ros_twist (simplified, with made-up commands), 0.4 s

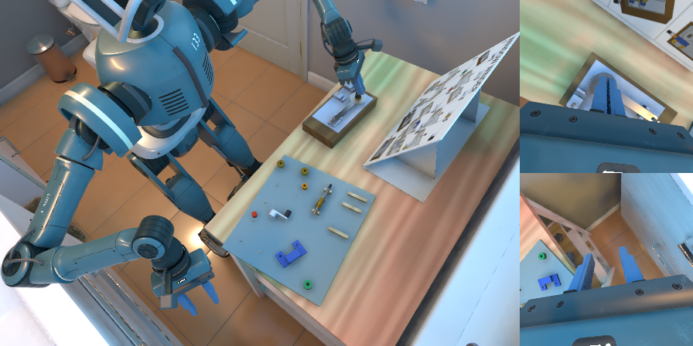R 434 -380 159, 41 -19 -89, -49 -87 -4, 41. L 425 378 92, 41 9 -91, 21 -98 0, 2. Base. Camera 676 -365 894, -37 36 -86, 82 57 -12

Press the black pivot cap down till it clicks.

right_twist: {linear: {x: 0.000, y: 0.000, z: 0.000}, angular: {x: 0.00, y: 0.00, z: 0.00}}
right_gripper: {position: 0.041}
left_twist: {linear: {x: -0.002, y: 0.000, z: -0.030}, angular: {x: 0.00, y: 0.00, z: 0.00}}
left_gripper: {position: 0.006}
cmd_vel: {linear: {x: 0.000, y: 0.000}, angular: {z: 0.000}}
